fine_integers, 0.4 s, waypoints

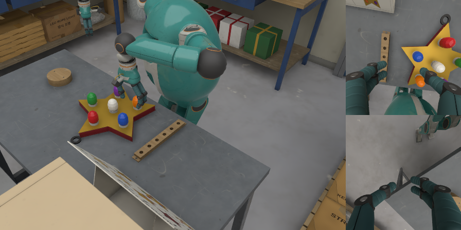R 319 -428 143, 0 1 -100, 15 99 1, 30, tips 0 -24 145, 12 23 146, -12 23 147. L 321 303 200, 0 0 -100, 50 -86 -1, 69, tips 0 44 145, 12 -43 147, -12 -43 147. Base. Camera 576 1220 948, -32 -68 -66, -91 41 1
31922,-42766,14287,2364,31298,120,3001,0,-2402,14547,1152,2283,14644,-1151,2335,14659,32078,30292,20039,-30277,-8158,46,6932,0,4364,14504,1152,-4304,14677,-1151,-4252,14653,0,0,0

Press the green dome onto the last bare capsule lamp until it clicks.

31917,-42767,14262,2365,31306,95,3019,0,-2372,14534,1152,2360,14655,-1151,2326,14665,28205,38742,21195,-30227,-8157,125,6977,0,4318,14519,1151,-4249,14704,-1151,-4224,14641,-3,1,1
